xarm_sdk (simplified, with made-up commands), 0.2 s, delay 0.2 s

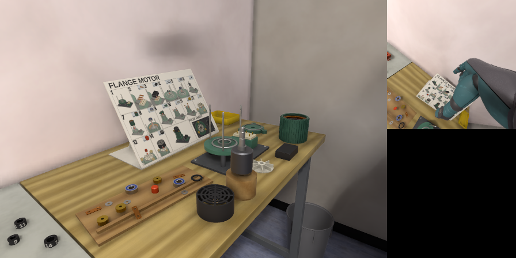R 729 147 1387, 0 0 -100, 100 0 0, 65, tips 15 -10 122, 15 103 119, 6 37 87, -8 32 79, -19 33 71. Base. Camera 233 609 1194, 58 -74 -33, -79 -61 -4
arm.set_servo_cartesian([728.8, 147.1, 1386.9, -180.0, -0.1, 90.0])
arm.set_gripper_position(593)
arm.move_thumb(14.9, -10.1, 121.9)
arm.move_index(15.4, 103.2, 118.6)
arm.move_middle(6.2, 36.6, 86.7)
arm.move_ring(-8.3, 31.7, 78.8)
arm.move_little(-18.8, 32.6, 71.5)
base.move(0.0, 0.0, 0.0)

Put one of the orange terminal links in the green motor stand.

arm.set_servo_cartesian([725.7, 152.4, 1388.1, -180.1, 0.0, 90.0])
arm.set_gripper_position(591)
arm.move_thumb(14.8, -9.7, 122.0)
arm.move_index(16.1, 103.4, 119.0)
arm.move_middle(6.2, 36.6, 86.6)
arm.move_ring(-8.3, 31.6, 78.5)
arm.move_little(-18.2, 32.7, 71.5)
base.move(-36.1, 63.0, 0.1)
